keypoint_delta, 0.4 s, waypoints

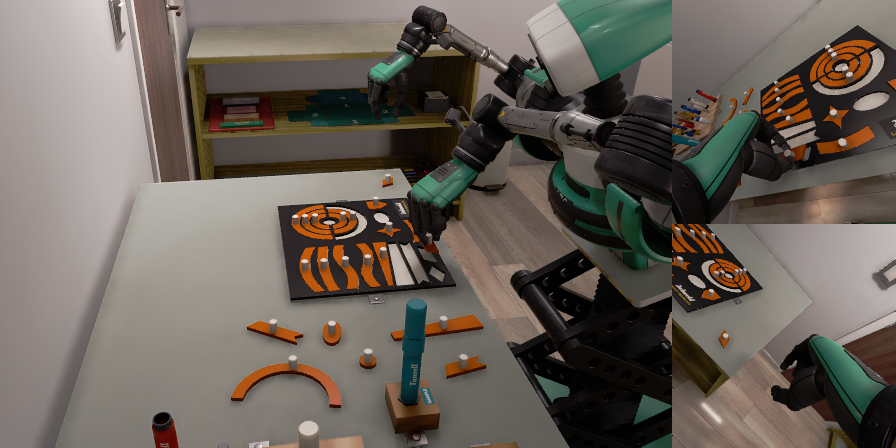R 117 435 1314, 0 100 0, -92 0 -40, 15, tips 15 25 124, 15 68 125, 6 44 74, -9 40 65, -21 39 59. L 157 501 871, 3 100 -1, 93 -2 37, 1, tips 15 -34 124, 16 -56 125, 7 -45 65, -10 -42 58, -22 -41 52. Base. Camera 550, 0 48 88, 100 0 0

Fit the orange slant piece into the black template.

R500500500504500501496500497t500500500i500500501m500500500r500499500l500500500 L500509499497500500505500503t501493498i501507498m500501500r500500500l501500501 B500500500
